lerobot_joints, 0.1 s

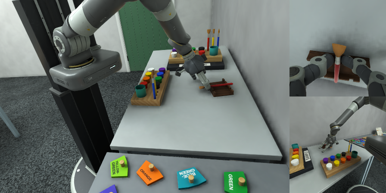R joints -5 58 53 117 -124 53 -14, 475 417 35, 40 23 -89, -65 75 -10, 14, tips 0 -20 176, 30 124 157, 0 17 178, -30 124 157. Torso joints 778. Base. Camera 827 -374 530, -61 59 -53, 75 65 -14
{"j1.pos": -5.5, "j2.pos": 58.5, "j3.pos": 52.8, "j4.pos": 117.2, "j5.pos": -124.2, "j6.pos": 52.6, "j7.pos": -14.1, "grip.pos": 9, "thumb_x.pos": 0.0, "thumb_y.pos": -19.9, "thumb_z.pos": 175.5, "index_x.pos": 30.3, "index_y.pos": 124.3, "index_z.pos": 157.1, "middle_x.pos": 0.0, "middle_y.pos": 17.0, "middle_z.pos": 178.1, "ring_x.pos": -30.3, "ring_y.pos": 124.4, "ring_z.pos": 156.8, "t1.pos": 777.9, "forward.pos": 0.0, "left.pos": 0.0, "turn_left.pos": 0.0}

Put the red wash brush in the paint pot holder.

{"j1.pos": -5.6, "j2.pos": 58.7, "j3.pos": 52.5, "j4.pos": 117.2, "j5.pos": -124.6, "j6.pos": 52.6, "j7.pos": -13.8, "grip.pos": 4, "thumb_x.pos": 0.0, "thumb_y.pos": -15.9, "thumb_z.pos": 175.5, "index_x.pos": 30.3, "index_y.pos": 124.1, "index_z.pos": 157.5, "middle_x.pos": 0.0, "middle_y.pos": 12.0, "middle_z.pos": 178.1, "ring_x.pos": -30.3, "ring_y.pos": 124.0, "ring_z.pos": 157.2, "t1.pos": 778.0, "forward.pos": 0.0, "left.pos": 0.0, "turn_left.pos": 0.0}
